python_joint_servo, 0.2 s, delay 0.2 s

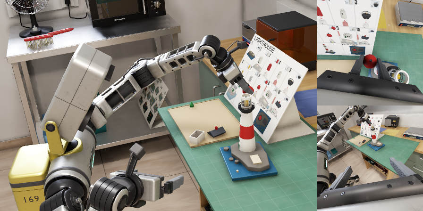R joints 28 75 33 115 -48 89 -15, 304 -285 278, 43 80 -42, 89 -46 5, 110. L joints 113 34 -85 64 -100 84 31, 637 248 218, 59 1 -81, 1 -100 -1, 37. Torso joints 224. Base. Camera 334 -1180 927, 0 89 -46, 99 -5 -10
right.servo_j([0.496, 1.303, 0.582, 2.010, -0.834, 1.553, -0.260])
right.gripper.move(0.110)
left.servo_j([1.972, 0.594, -1.476, 1.125, -1.737, 1.467, 0.539])
left.gripper.move(0.037)
torso.move(0.224)
base.move(0.000, 0.000, 0.000)

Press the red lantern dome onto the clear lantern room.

right.servo_j([0.497, 1.305, 0.580, 2.010, -0.832, 1.551, -0.261])
left.servo_j([2.043, 0.367, -1.444, 0.885, -1.704, 1.515, 0.462])
left.gripper.move(0.001)
